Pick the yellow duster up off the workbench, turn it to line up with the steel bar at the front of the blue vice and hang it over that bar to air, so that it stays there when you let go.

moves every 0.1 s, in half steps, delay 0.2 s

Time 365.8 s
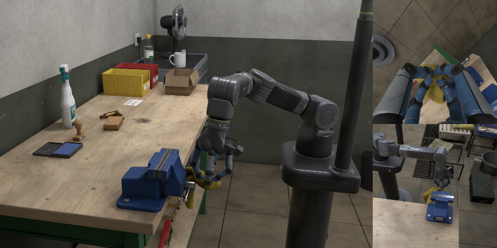C520 R516625480486598485403489521006t500488643i510499641m500510641r489499641e564581571

R508480501t500474504i528501505m500528505r472501505
R512470501t500475503i530501504m500530504r471500504
R516462505t500498501i505500502m500506502r495500502
R519452511t500502500i501500500m500501500r499500500
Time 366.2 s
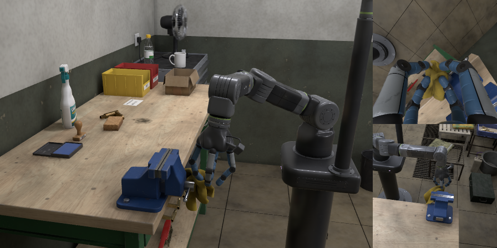C520 R517622480486598485403489521052t500465647i533500647m500533647r467500647e564579571

R521442518t500499500i501500500m500501500r498500500
R520434529t500488499i511500499m500510499r489500499
R521432537t500484500i516500500m500516500r484500500
R517430545t500482500i518500500m500518500r482500500
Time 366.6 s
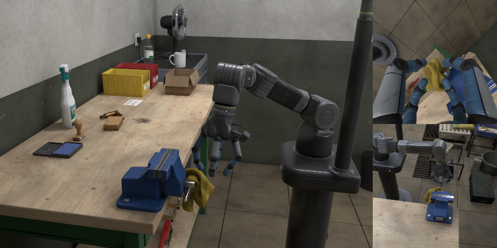C520 R521613483485598485403489521059t500462647i537500647m500537647r462500647e566575574

R516434549t500482500i519500500m500519500r481500500
R512444547t500486500i515500500m500515500r485500500
R509458539
R506476524
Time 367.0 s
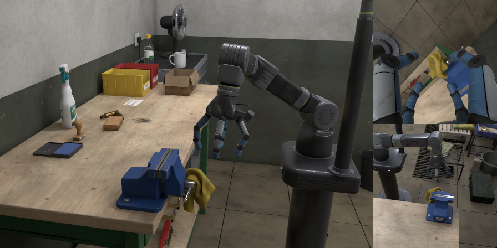C520 R524602491485598485403489521101t500441647i558500647m500558647r442500647e567569580

hold
hold
hold
hold
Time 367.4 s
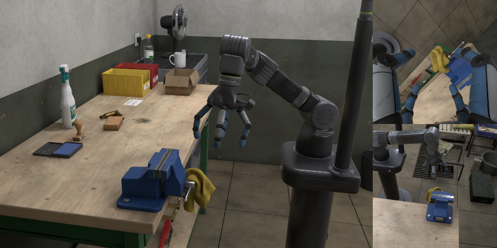C520 R524599494485598485403489521108t500438647i562500647m500562647r438500647e567567583

hold
hold
hold
hold
